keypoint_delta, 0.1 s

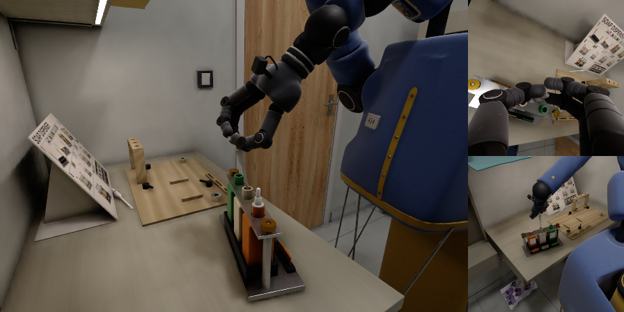R -7 129 496, -65 76 3, -47 -43 77, 0, tips 0 -12 158, 15 6 158, -15 9 160. Base. Camera 401, 0 31 95, 100 0 0

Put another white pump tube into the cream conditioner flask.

R519525500501501500501501500t500503499i500500500m500494496 B500500500
